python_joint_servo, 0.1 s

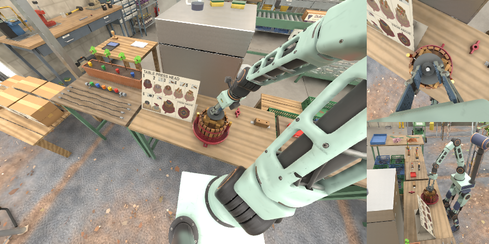R joints 41 15 39 131 7 22 -43, 453 20 1014, 28 19 -94, 54 -84 0, 38. Torso joints 416. Base. Camera -9 145 1540, 56 8 -82, 14 -99 0
arm.servo_j([0.717, 0.258, 0.681, 2.286, 0.123, 0.381, -0.752])
arm.gripper.move(0.038)
torso.move(0.416)
base.move(0.000, 0.000, 0.000)

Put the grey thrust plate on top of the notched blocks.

arm.servo_j([0.711, 0.268, 0.674, 2.294, 0.117, 0.363, -0.750])
arm.gripper.move(0.000)
